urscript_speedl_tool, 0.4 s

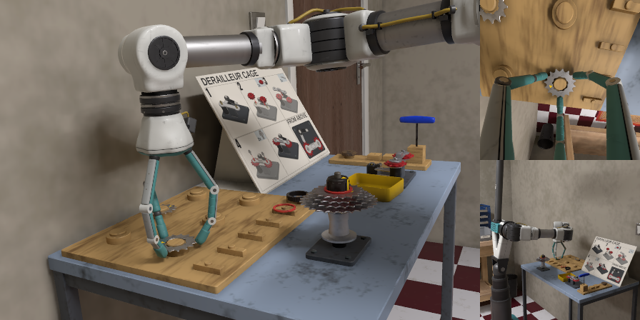R -123 291 706, 0 100 0, 62 0 -79, 62, tips 0 -37 199, 32 19 199, -33 19 199. Camera 322, -2 23 97, 100 7 0

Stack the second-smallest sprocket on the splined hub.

speedl(in_tool([0.005, 0.004, -0.050, 0.22, -0.16, -0.63]), a=5)
rq_move(186)
set_thumb([0.000, 0.000, 0.000])
set_index([0.000, 0.000, 0.000])
set_middle([0.000, 0.000, 0.000])
